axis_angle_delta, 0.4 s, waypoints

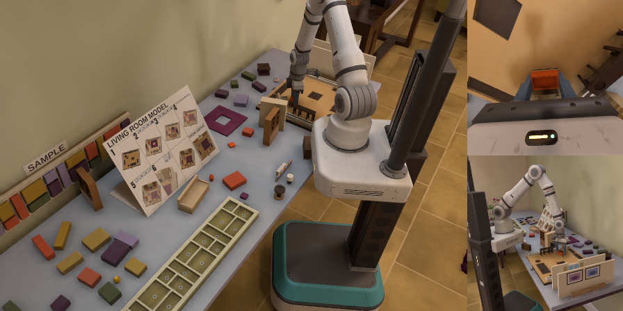R 216 -422 20, -1 0 -100, -13 99 0, 47. Base. Camera 382 1147 1102, 5 -73 -68, -100 -8 1

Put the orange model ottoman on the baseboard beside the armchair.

position: 0.0 0.0 -0.7; gripper: 4.3
